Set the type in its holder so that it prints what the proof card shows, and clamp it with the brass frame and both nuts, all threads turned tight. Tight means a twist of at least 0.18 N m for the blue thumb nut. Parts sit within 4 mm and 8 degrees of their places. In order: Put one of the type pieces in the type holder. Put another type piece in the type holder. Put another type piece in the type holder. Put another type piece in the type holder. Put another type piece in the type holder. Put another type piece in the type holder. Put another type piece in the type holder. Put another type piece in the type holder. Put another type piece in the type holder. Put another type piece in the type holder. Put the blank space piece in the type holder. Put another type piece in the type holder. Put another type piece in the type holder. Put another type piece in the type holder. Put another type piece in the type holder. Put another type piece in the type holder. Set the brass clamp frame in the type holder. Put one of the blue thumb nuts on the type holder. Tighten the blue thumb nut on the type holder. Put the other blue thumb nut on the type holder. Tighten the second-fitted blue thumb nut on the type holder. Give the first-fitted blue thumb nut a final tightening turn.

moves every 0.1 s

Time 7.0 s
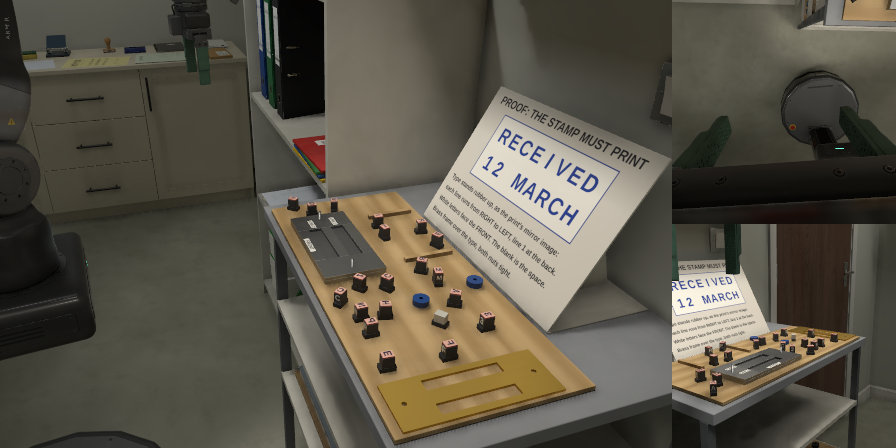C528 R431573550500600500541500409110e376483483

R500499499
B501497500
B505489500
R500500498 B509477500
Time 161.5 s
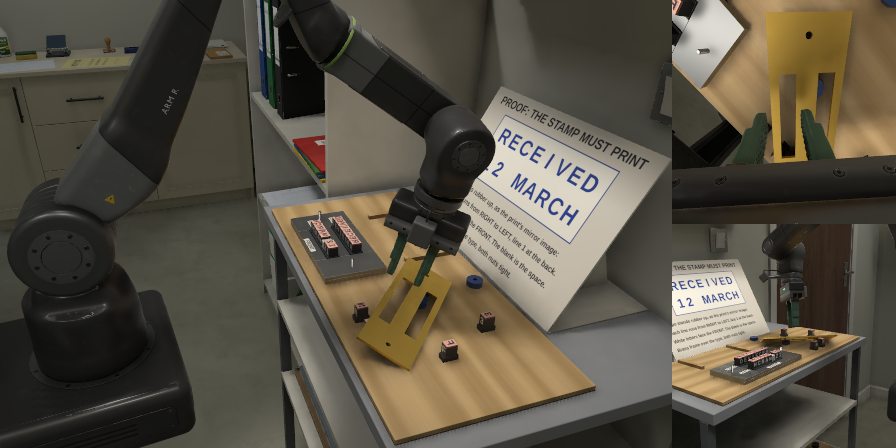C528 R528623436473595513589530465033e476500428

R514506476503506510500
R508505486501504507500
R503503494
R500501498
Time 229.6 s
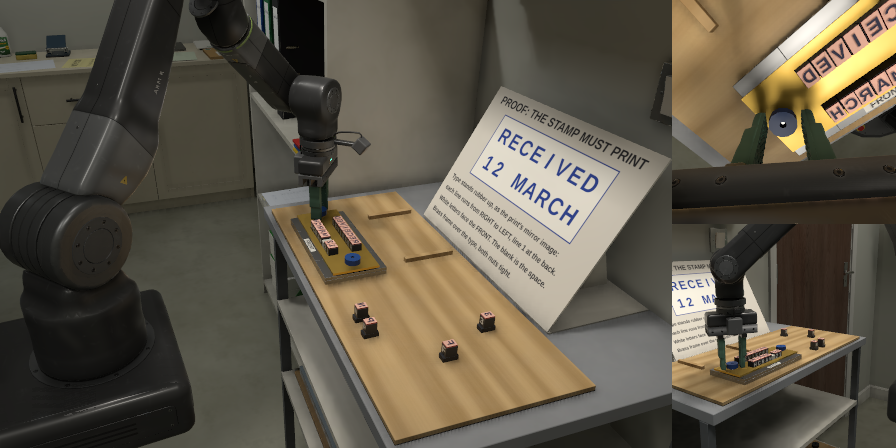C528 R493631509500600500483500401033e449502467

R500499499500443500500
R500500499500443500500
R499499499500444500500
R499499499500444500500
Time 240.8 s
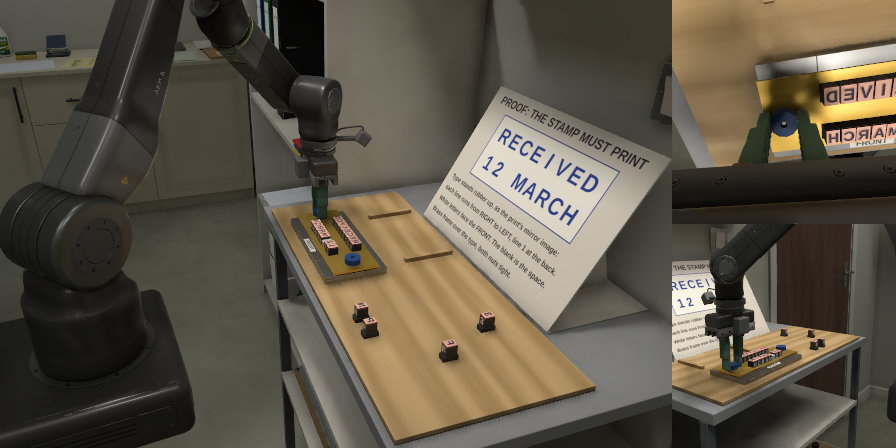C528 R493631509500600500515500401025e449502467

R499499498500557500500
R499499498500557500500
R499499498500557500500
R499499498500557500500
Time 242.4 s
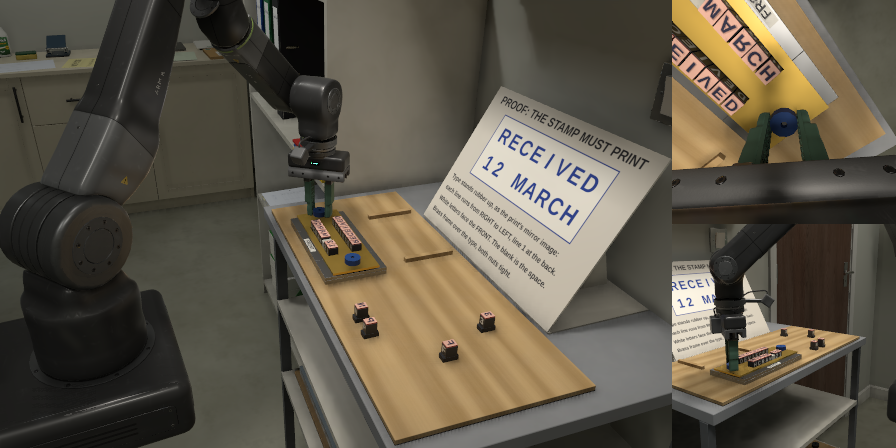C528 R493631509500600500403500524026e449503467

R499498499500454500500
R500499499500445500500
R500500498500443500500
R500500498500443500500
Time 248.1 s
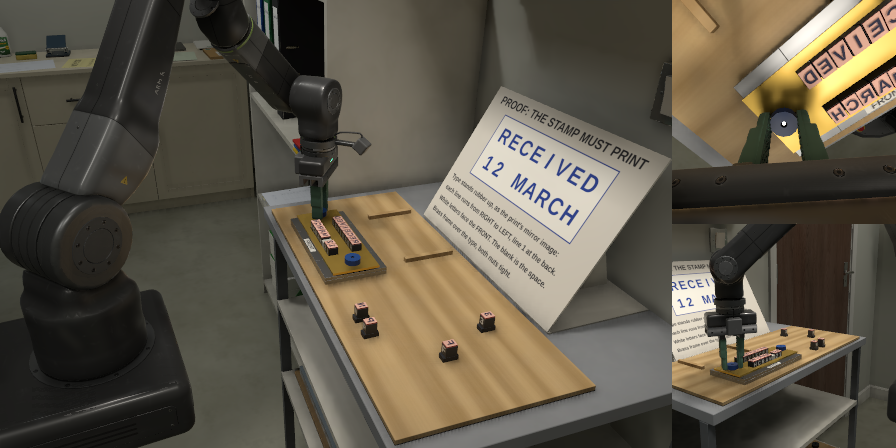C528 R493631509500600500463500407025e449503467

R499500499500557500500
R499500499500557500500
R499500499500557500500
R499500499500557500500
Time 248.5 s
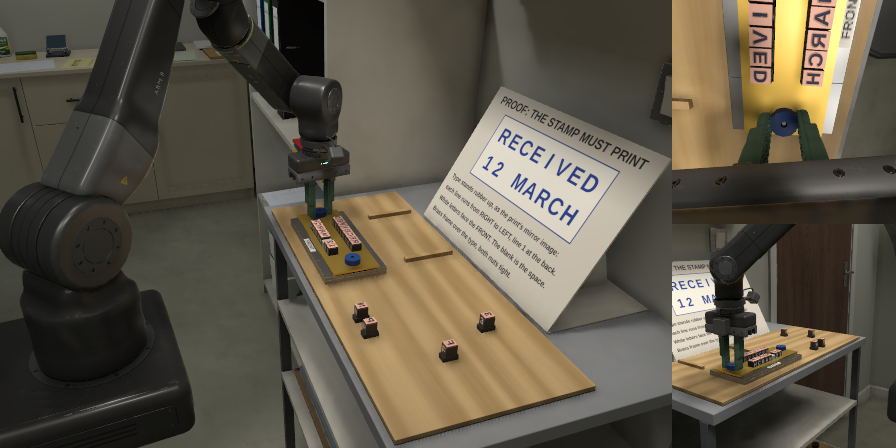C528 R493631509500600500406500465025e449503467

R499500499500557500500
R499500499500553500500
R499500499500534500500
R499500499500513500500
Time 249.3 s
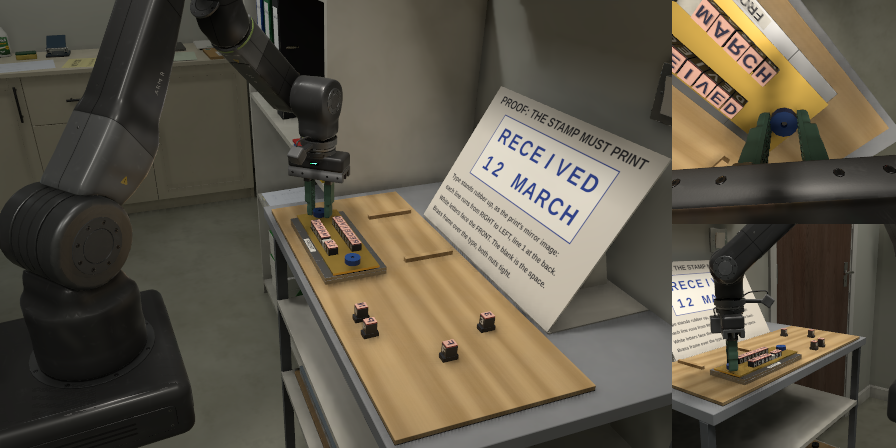C528 R493631509500600500406500534025e449503467

R499500499500471500500
R499500499500453500500
R500500499500444500500
R500499499501443500500
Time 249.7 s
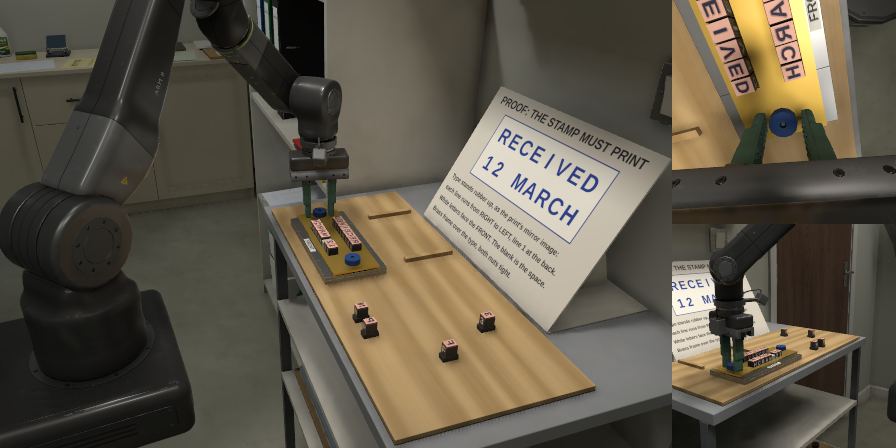C528 R493631509500600499403500477034e449503467

R500498499501443500500
R500498499500443500500
R499499499500443500500
R499500499500443500500
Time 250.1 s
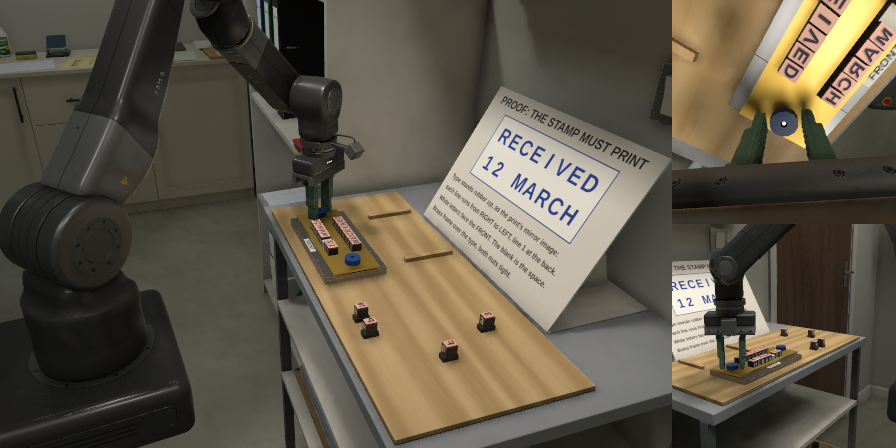C528 R493631509500600500452500412034e449503467

R500499498500443500500
R500499498500443500500
R499499499500443500500
R499499499500443500500
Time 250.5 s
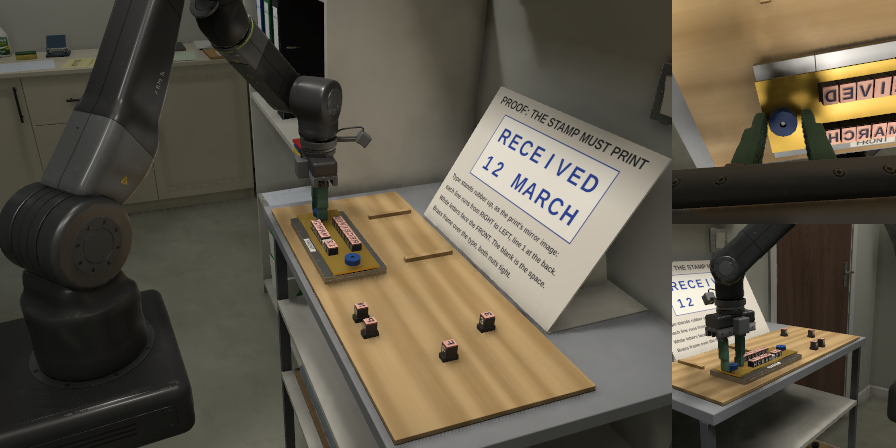C528 R493631509500600500534500406034e449503467

R500499499500443500500
R500499499500443500500
R499500499500443500500
R499500499500443500500
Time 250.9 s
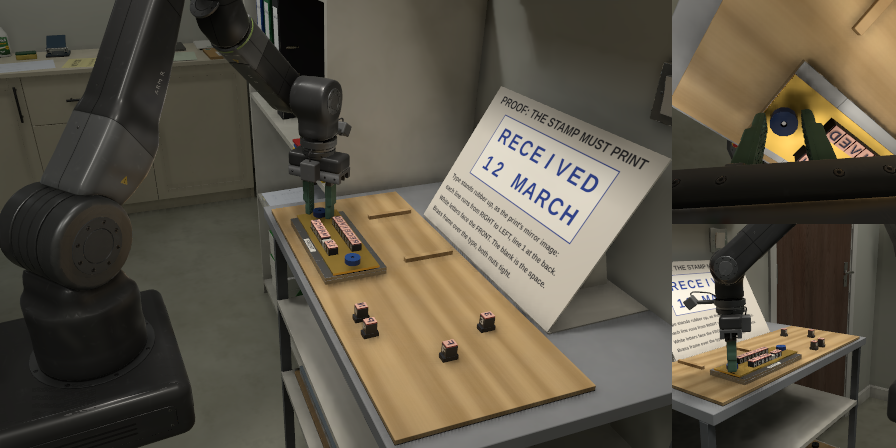C528 R493631509500600500593500462034e449503467

R500499499500443500500
R500499499500443500500
R499499498500443500500
R499499498500443500500
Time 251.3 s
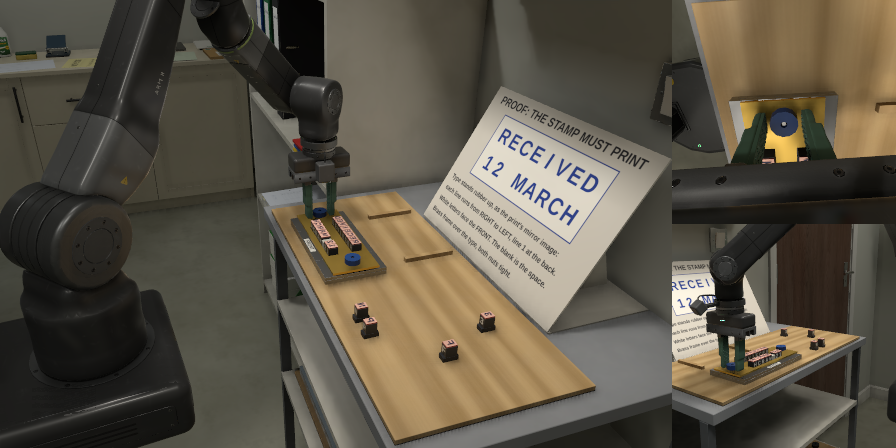C528 R493631509500600500590500543034e449503467

R500499499500443500500
R500499499500443500500
R499499499500443500500
R499499499501443500500
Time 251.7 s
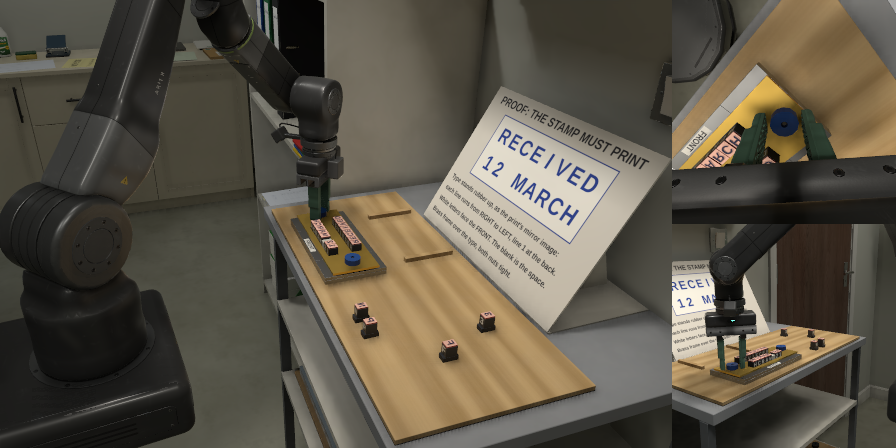C528 R493631509500600499528501596034e449503467

R500499499501443500500
R500499498500443500500
R499499499500443500500
R499499499500447500500
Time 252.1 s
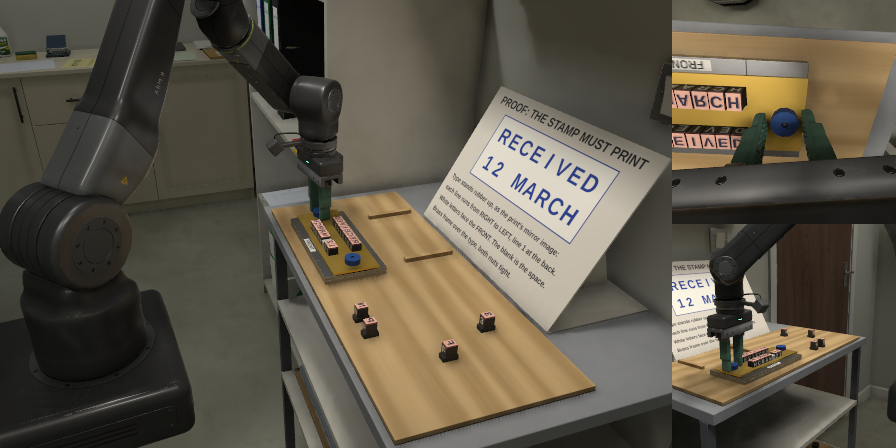C528 R493631509500600500447500585034e449503467

R500499499500466500500
hold
hold
hold
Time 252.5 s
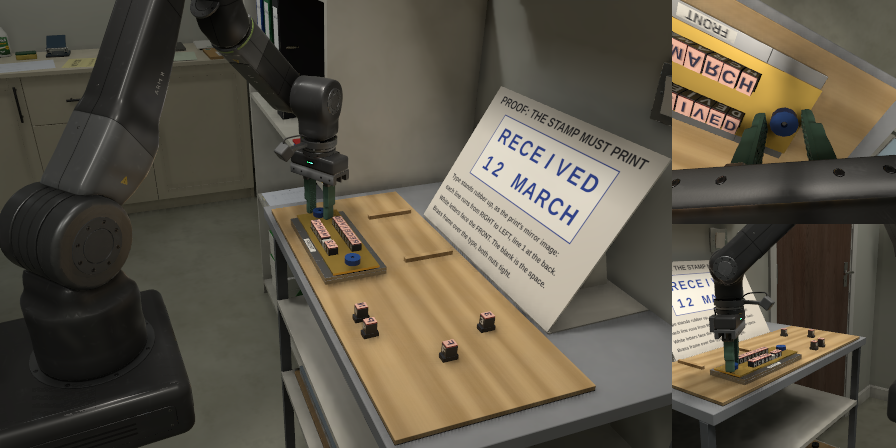C528 R493631509500600500424500565034e449503467

R499499499501504500481
R499499499501510500500
R499499498500528500500
R499500499500546500500
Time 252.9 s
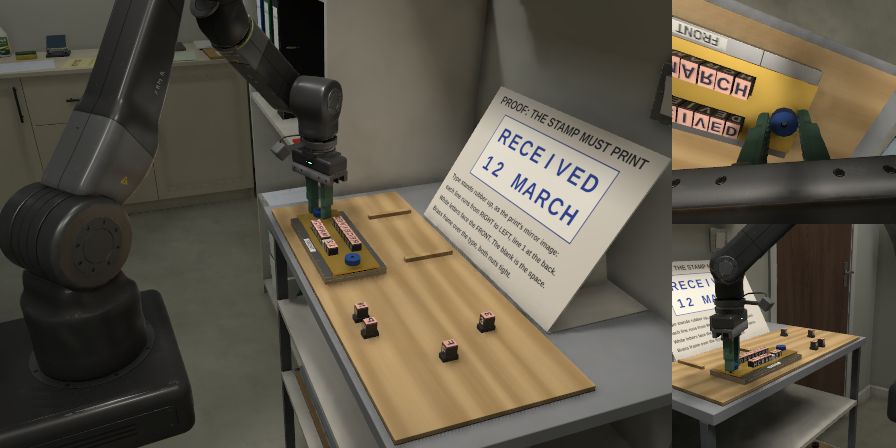C528 R493631509500600500439500579027e449503467

R499500499500555500500
R500500499500557500500
R500500499500557500500
R500500498500557500500
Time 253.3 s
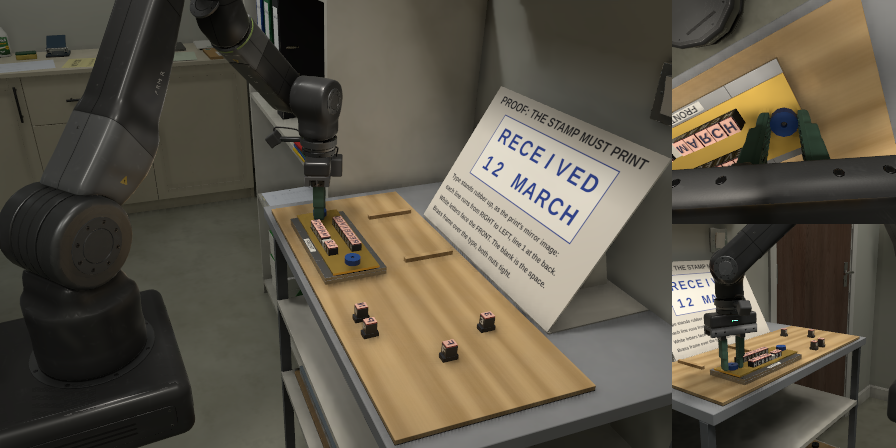C528 R493631509500600500516500599026e449503467

R500500498500557500500
R499500498500557500500
R499500498500557500500
R499500498500557500500
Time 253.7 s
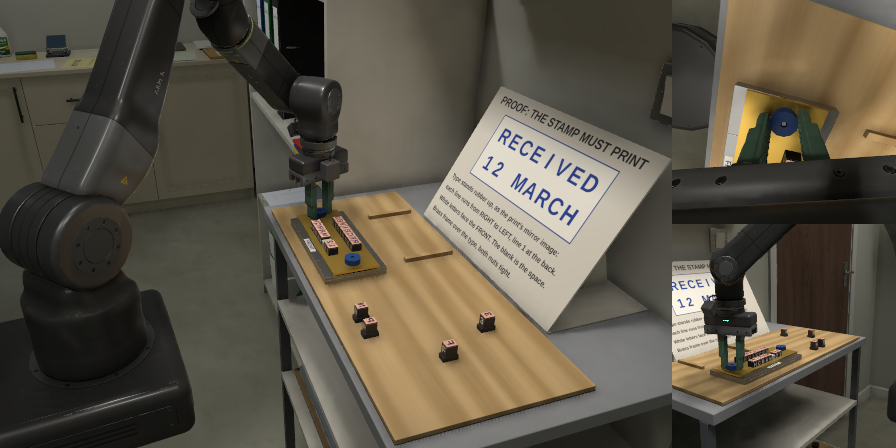C528 R493631509500600500584500554026e449503467

R499500498500557500500
R499500498500557500500
R499500498500557500500
R499500498500557500500
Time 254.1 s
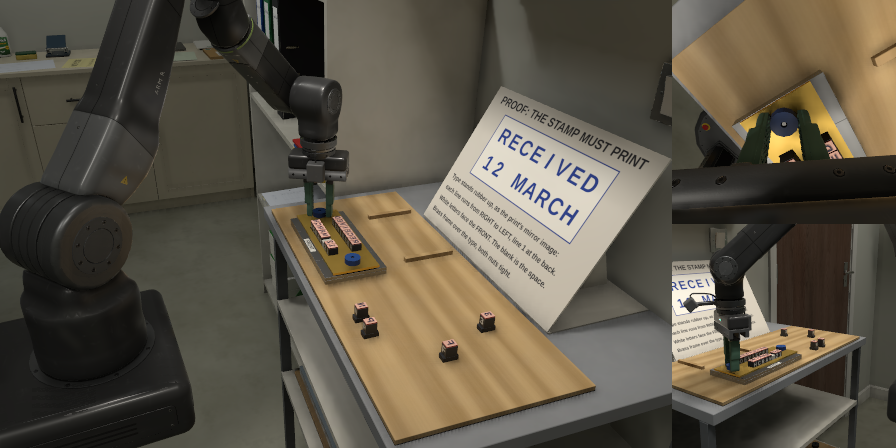C528 R493631509500600500597500474026e449503467

R499500498500557500500
R499500498500557500500
R499500498500557500500
R499500498500557500500
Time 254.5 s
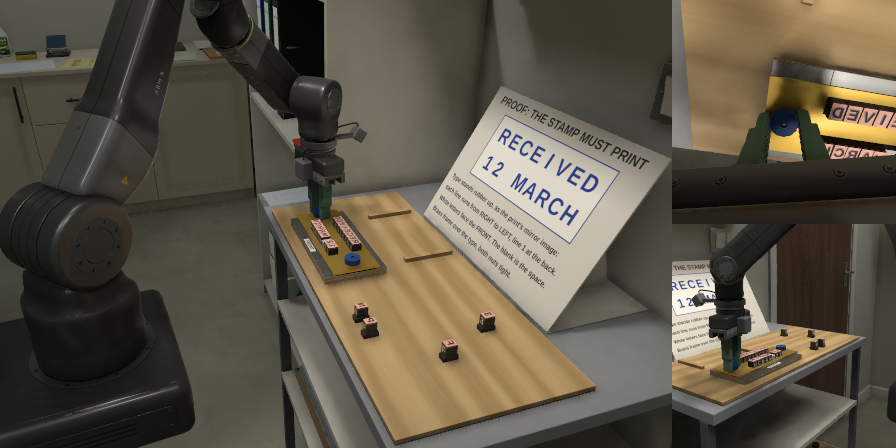C528 R493631509500600500546500411026e449503467

R499500498500557500500
R499500498500557500500
R499500499500557500500
R499500499500558500500
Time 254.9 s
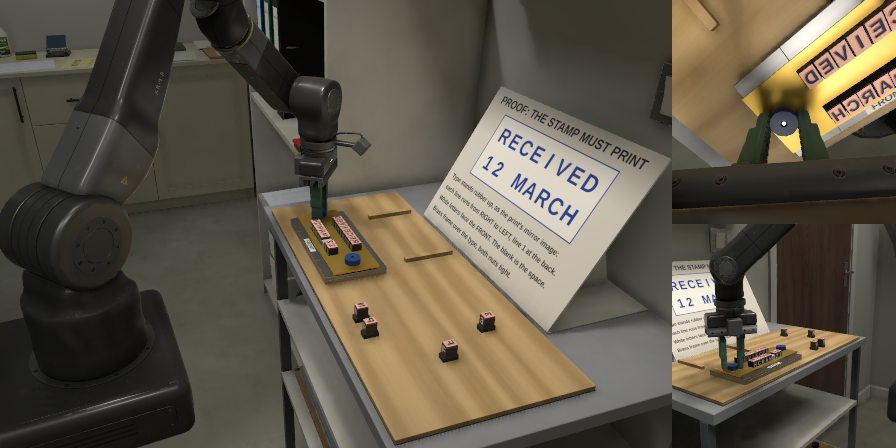C528 R493631509500600500464500407025e449503467

R500500498501557500500
R500500498501557500500
R500500498500558500500
R499500498500558500500
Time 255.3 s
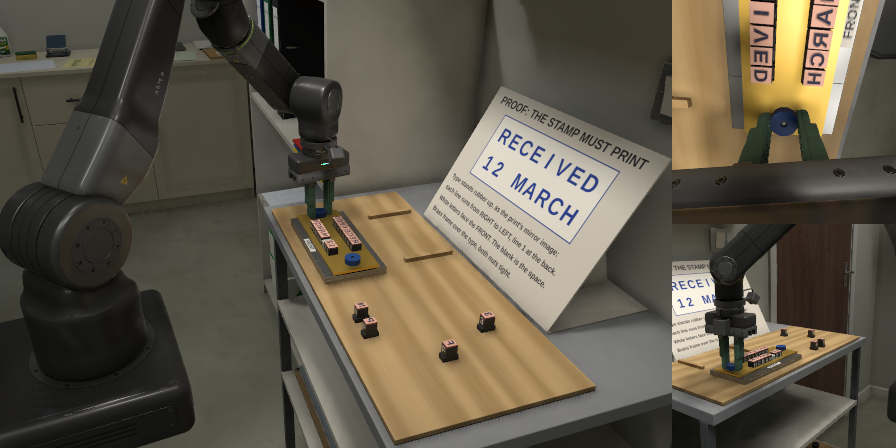C528 R493631509500600500407500464025e449503467

R499500498500557500500
R499500498500554500500
R499500498500535500500
R499500498500514500500
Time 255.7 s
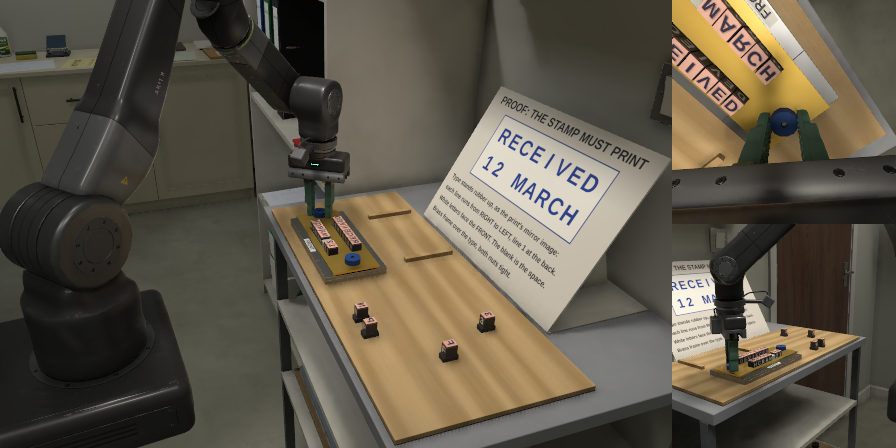C528 R493631509500600500405500532026e449503467

hold
hold
R500500499500498500510
R500500499500490500508
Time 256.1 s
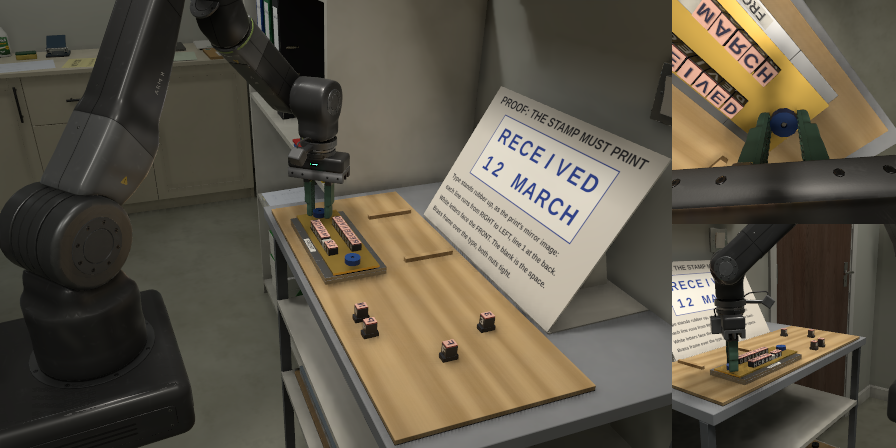C528 R493632509500600500405500533025e449503467

R500500499500471500500
R499500499500452500500
R499500499500442500500
R500499499500440500500
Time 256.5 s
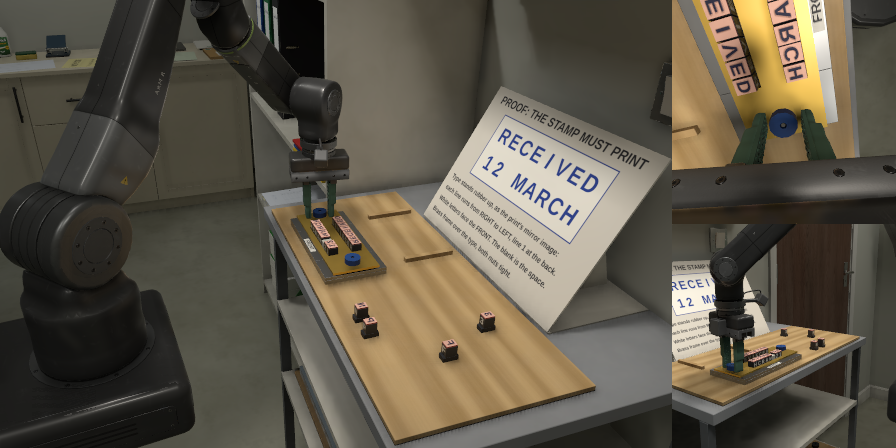C528 R493632509500600500404500473033e449503467

R500498499501440500500
R500499499501440500500
R499499499500440500500
R499499499500440500500
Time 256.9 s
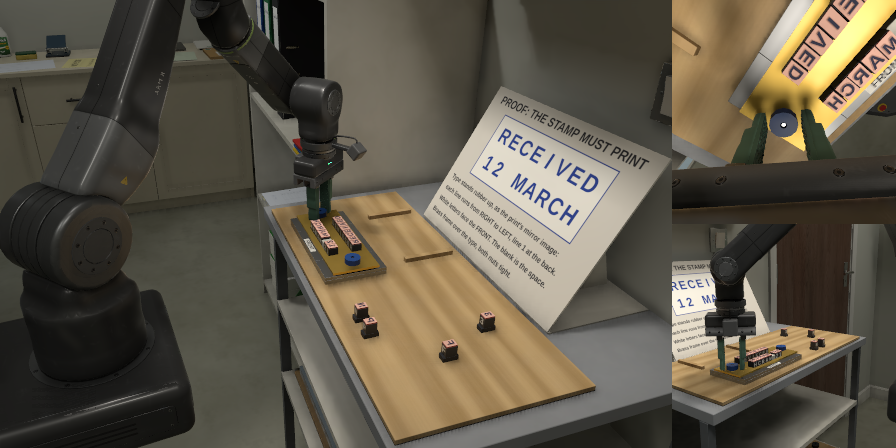C528 R493632509500600500459500409033e449503467

R500499499500440500500
R500499498500445500500
R500499499500465500500
R499499499500487500500
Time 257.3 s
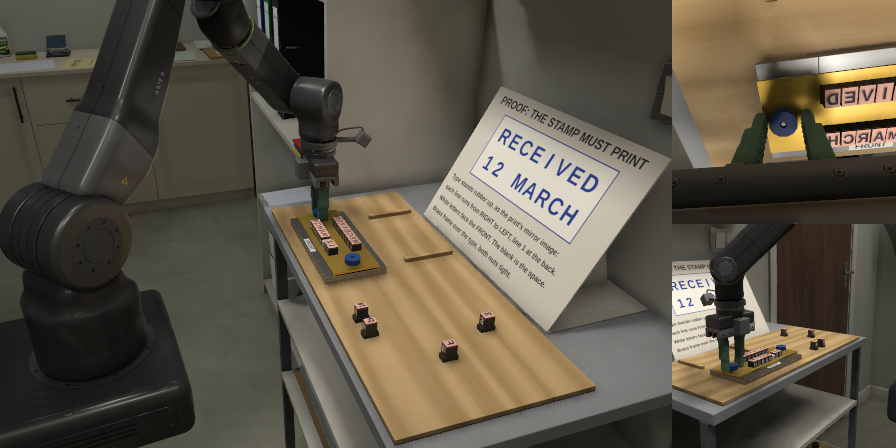C528 R493632509500600500531500405033e449503467

hold
hold
R500499499500503500481
R500499499500509500500
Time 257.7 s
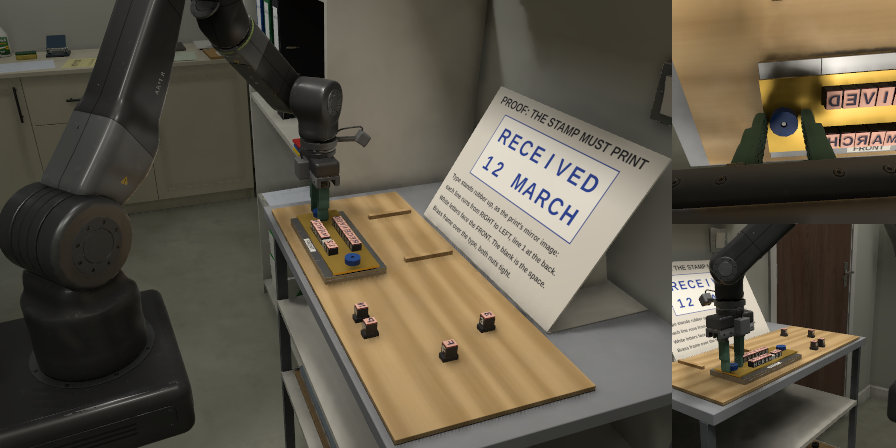C528 R493632509500600500532500405033e449503467

R500499499500525500500
R499499498500540500500
R499499498501548500500
R499499498500550500500
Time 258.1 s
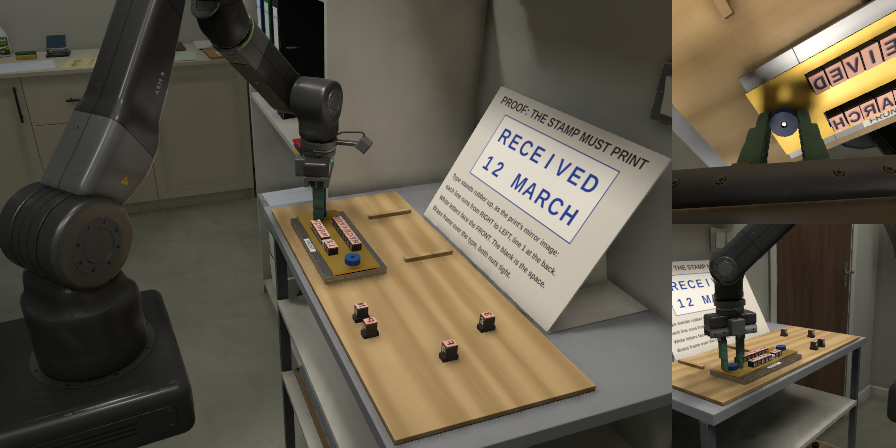C528 R493632509500600500482500402026e449503467

R500499498500550500500
R500499498500547500500
R500499499500536500500
R499499499500525500500
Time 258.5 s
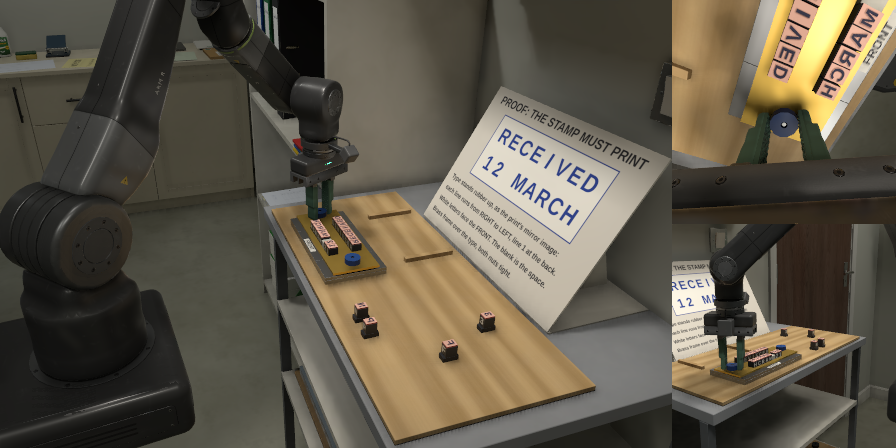C528 R493632509500600500426500432027e450503467

R499499499500519499500
R499499499500516499500
R499499499500516500500
R500499498500519500500
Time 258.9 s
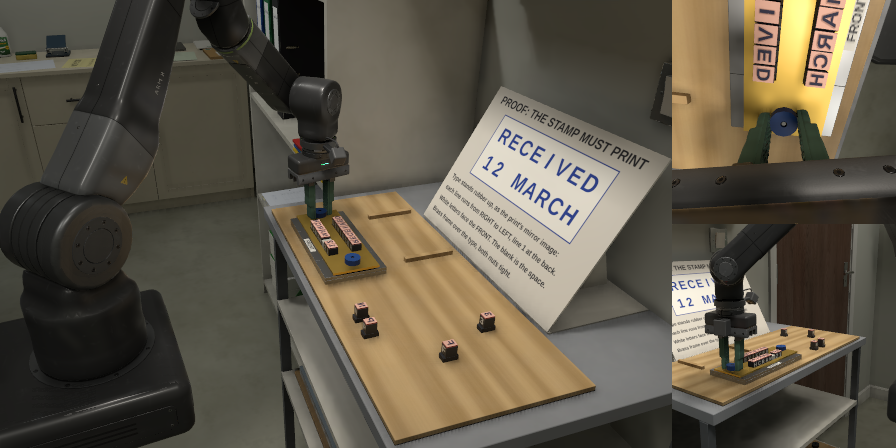C528 R493632509500600500412500453026e449503467

R500499498500531500500
R499499498501540500500
R499499499500529500500
R499500499500512500500
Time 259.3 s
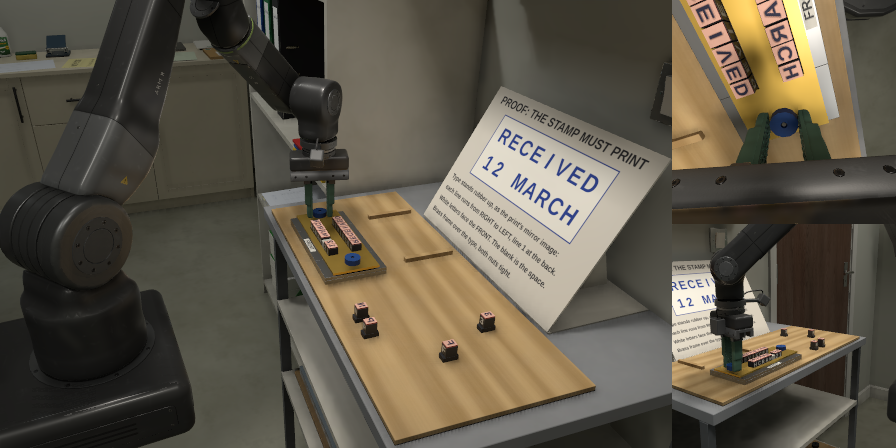C528 R493632509500600500400500495027e449503467

hold
hold
R499500499500500500510
hold
hold
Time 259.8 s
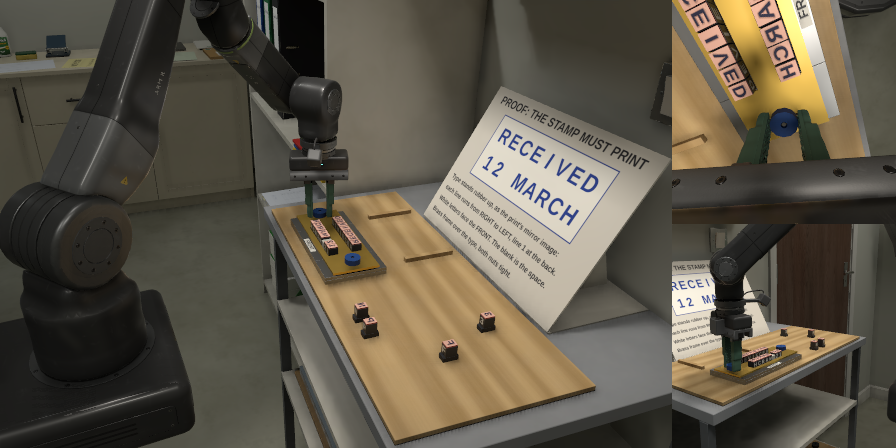C528 R493632509500600500400500497029e449503467

hold
R500499499
hold
R500498499
R499493499
R499487498
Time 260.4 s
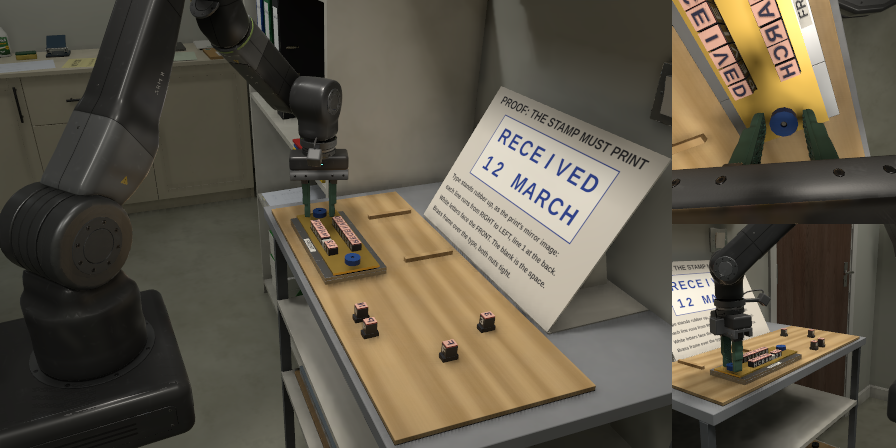C528 R493631509500600500400500497037e449502467

R500485497500497500500
R501486496500494500500
R502491492500486500500
R503497488500476500500
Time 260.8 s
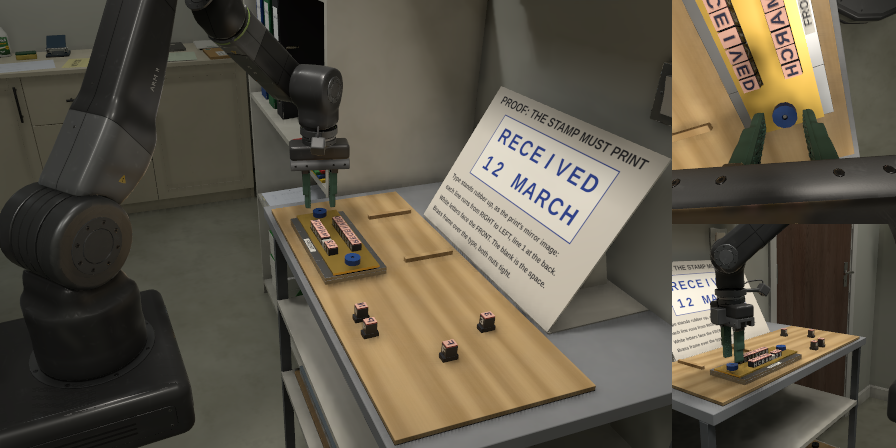C528 R494626508500600500401500487037e448500463

R505499483500465500500
R506499479500457500500
R507499477501453500500
R507500476500452500500
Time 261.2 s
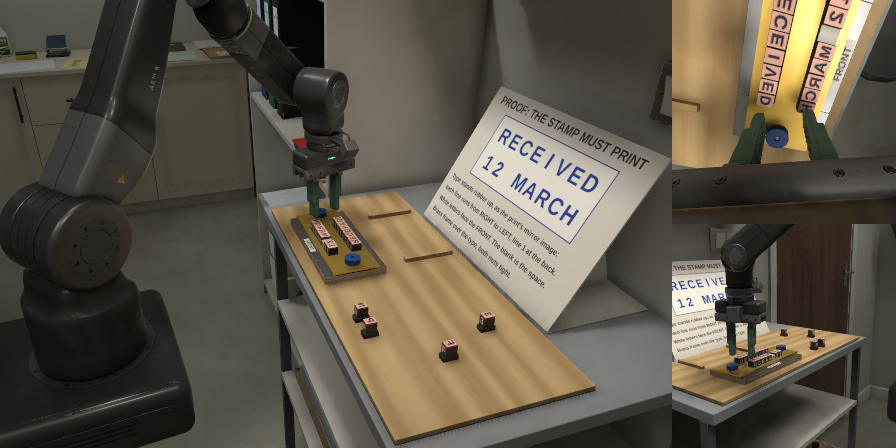C528 R496626500500600500425500434037e449498459

R507499477500452500500
R506499477500452500500
R506499477500452500500
R507500477500452500500
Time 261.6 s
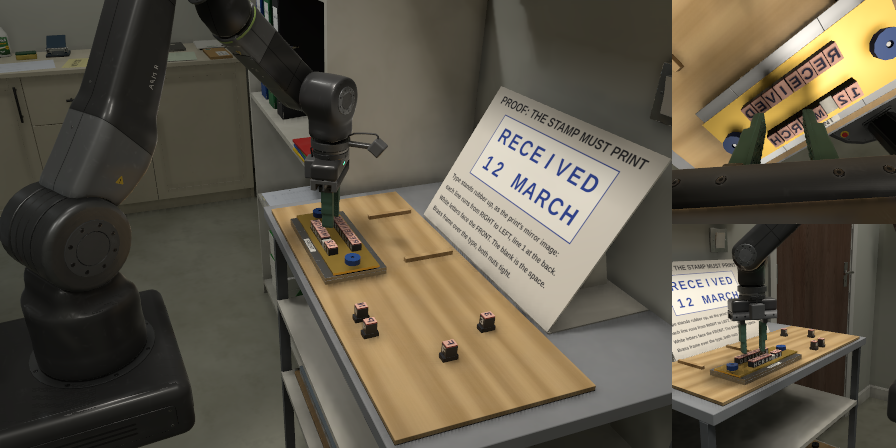C528 R499626490500600501486501401037e451496455

R507500478500452500500
R507499477500452499500
R506499477500452499500
R506499477500452500500
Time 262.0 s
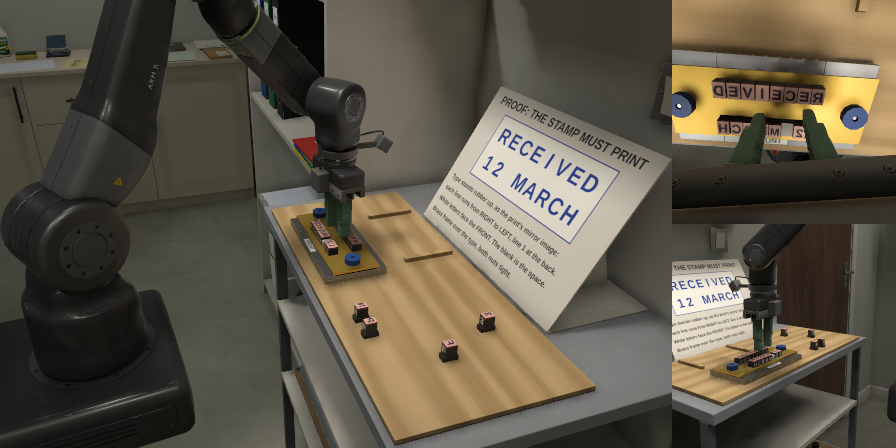C528 R502626481500600501554501416037e452495450

R506500477499452500500
R507500478499452499500
R507500478500452499500
R506501477500453500500
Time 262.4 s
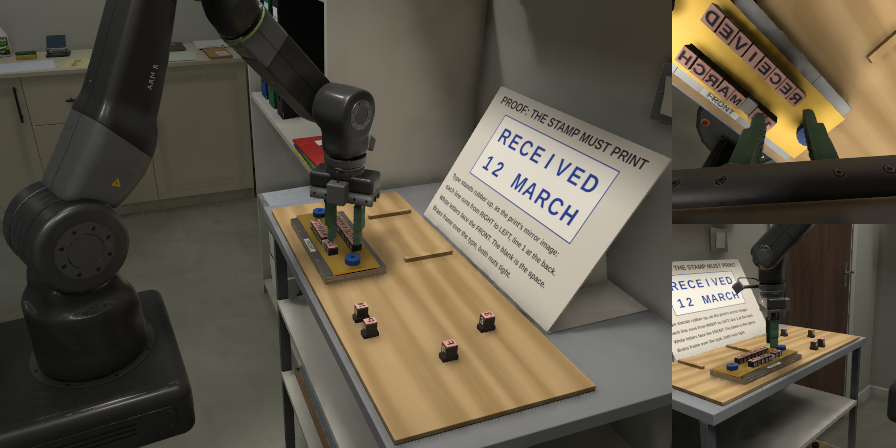C528 R505626472500600500596500471037e454494446

R505501479500456500500
R505501482500461500500
R504500487500471499500
R502500491500482499500
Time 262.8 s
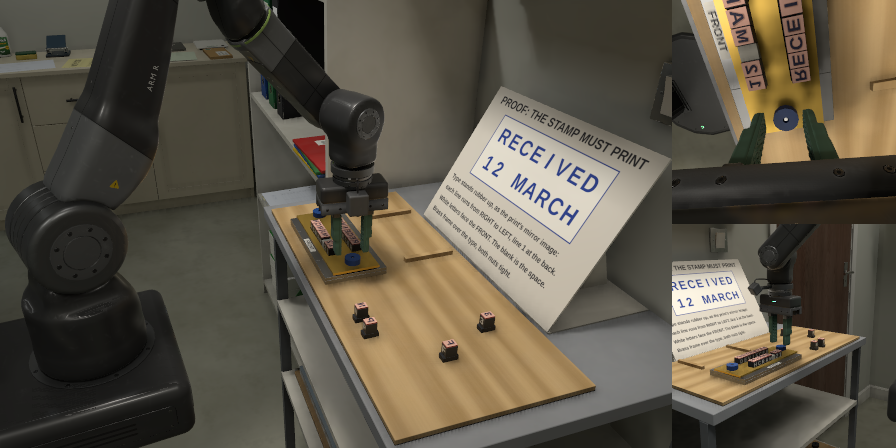C528 R508627464500600501597500526037e456494443

R501500495500491500500
hold
hold
hold
hold
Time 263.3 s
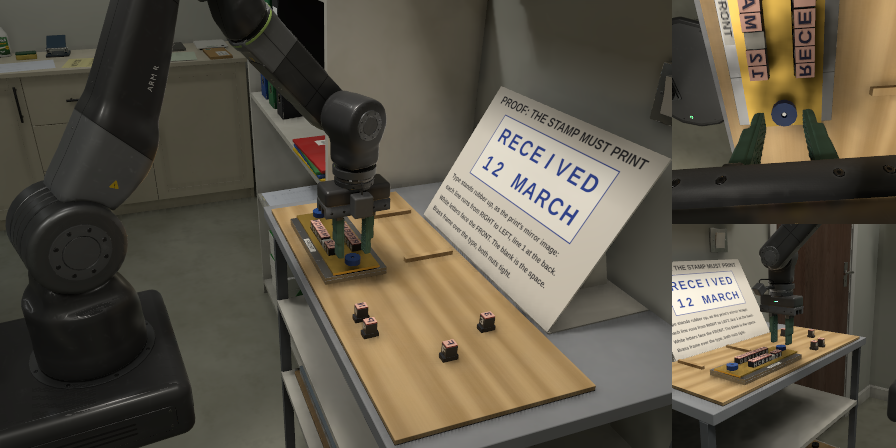C528 R508627463500600501594500533037e457494443

hold
R498499500
hold
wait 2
R500506500
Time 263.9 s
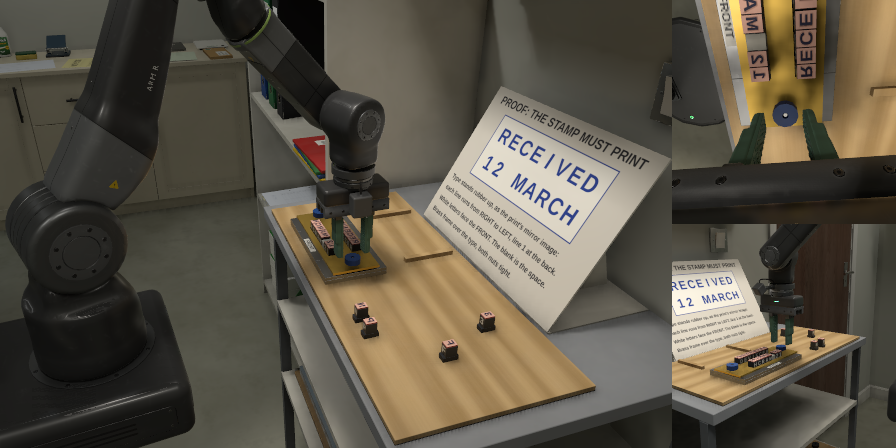C528 R508627463500600501594500533037e456494443

R500511500
R500511500
R500508500
hold
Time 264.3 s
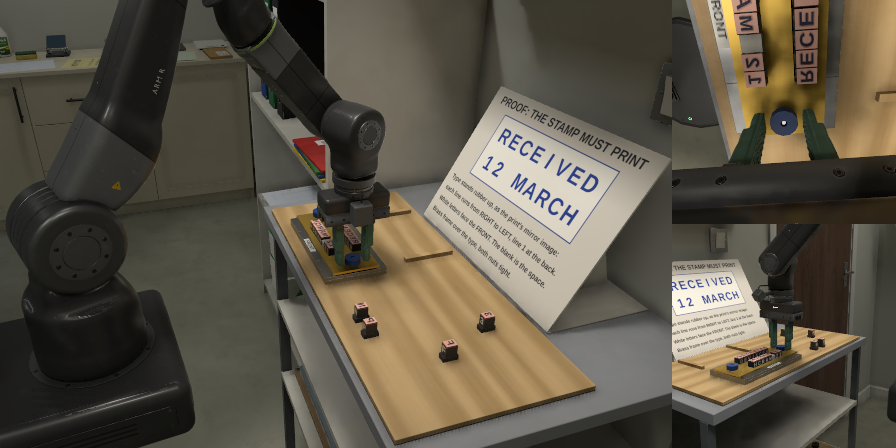C528 R508631464500600501594500533037e459496445

hold
hold
R500499499499503500478
R500499499499510499500
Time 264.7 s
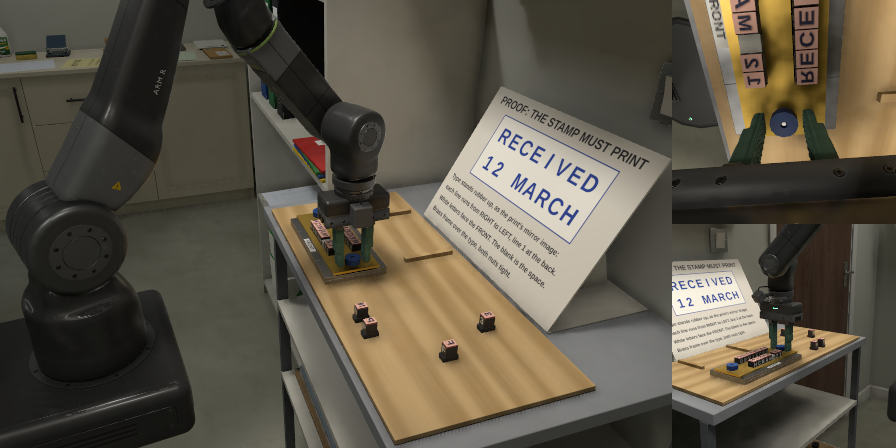C528 R508631464500600500595500532037e459496445

R499500500500527499500
R499500500500545500500
R499499499500553500500
R499499499500555500500
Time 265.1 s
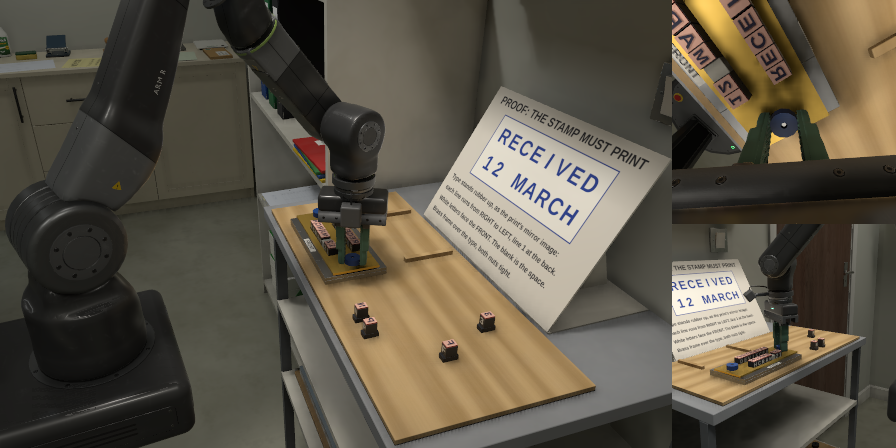C528 R508631464500600500597500477025e459496446

R499499499501555500500
R499499499500555500500
R499500499500555500500
R499500499500556500500
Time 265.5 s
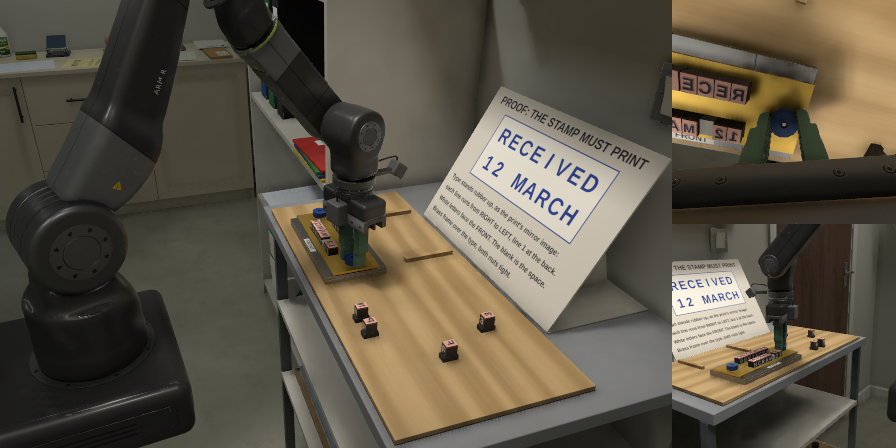C528 R508631464500600500551500414025e459496446

R499500500500556500500
R499500500500553500500
R499500500500541500500
R499500500500528500500
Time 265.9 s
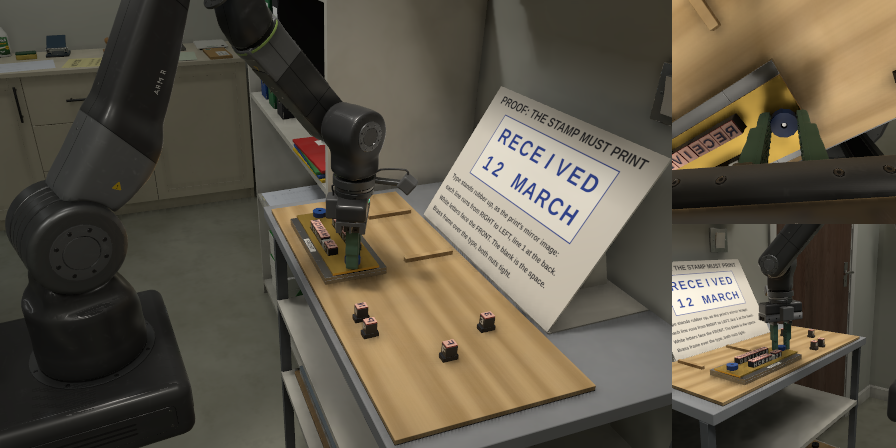C528 R508631463500600500482500402025e460496446

R499500500500521500500
R499500500500519500500
R499500500500519500500
R499500500500519500500
